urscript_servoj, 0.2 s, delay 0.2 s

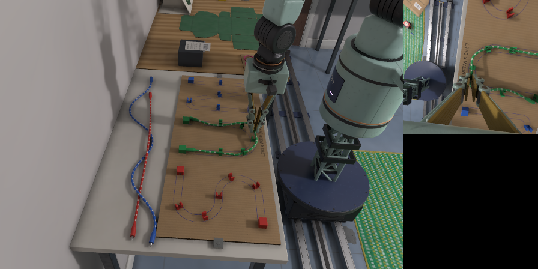R joints -33 41 133 2 6 -60, 497 300 42, 0 0 -100, 100 2 0, 6. Torso joints 162. Camera 677 1102 757, 0 -72 -70, -100 -4 4
servoj([-0.5691, 0.7175, 2.3181, 0.0340, 0.1064, -1.0515])
rq_move(247)
set_torso([0.162])

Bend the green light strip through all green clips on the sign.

servoj([-0.5682, 0.7506, 2.3182, 0.0396, 0.0724, -1.0404])
rq_move(255)
